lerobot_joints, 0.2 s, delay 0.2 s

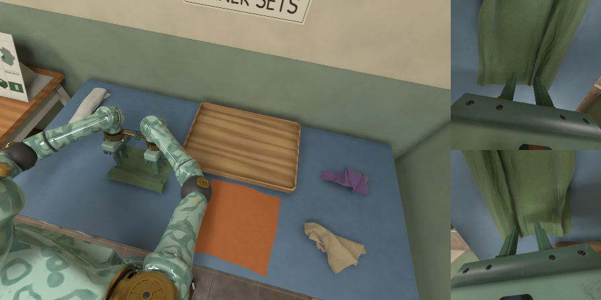R joints 71 4 -69 63 115 -128 10, 495 -20 41, -28 -1 -96, 96 0 -28, 33. L joints 66 23 -63 79 118 -133 8, 494 141 41, -26 -1 -96, -96 0 26, 33. Torso joints 287. Base. Camera 136 -342 874, 53 8 -85, 24 -97 5
{"right_j1.pos": 71.4, "right_j2.pos": 3.6, "right_j3.pos": -69.4, "right_j4.pos": 62.5, "right_j5.pos": 115.3, "right_j6.pos": -127.9, "right_j7.pos": 10.2, "right_grip.pos": 30, "left_j1.pos": 65.7, "left_j2.pos": 22.7, "left_j3.pos": -62.6, "left_j4.pos": 79.1, "left_j5.pos": 118.0, "left_j6.pos": -132.7, "left_j7.pos": 8.4, "left_grip.pos": 30, "t1.pos": 286.9, "forward.pos": 0.0, "left.pos": 0.0, "turn_left.pos": 0.0}

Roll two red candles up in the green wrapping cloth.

{"right_j1.pos": 71.7, "right_j2.pos": 5.2, "right_j3.pos": -68.3, "right_j4.pos": 67.9, "right_j5.pos": 104.9, "right_j6.pos": -122.9, "right_j7.pos": 8.8, "right_grip.pos": 34, "left_j1.pos": 63.7, "left_j2.pos": 22.8, "left_j3.pos": -57.8, "left_j4.pos": 83.4, "left_j5.pos": 106.5, "left_j6.pos": -130.0, "left_j7.pos": 6.3, "left_grip.pos": 35, "t1.pos": 287.8, "forward.pos": 0.0, "left.pos": 0.1, "turn_left.pos": 0.0}
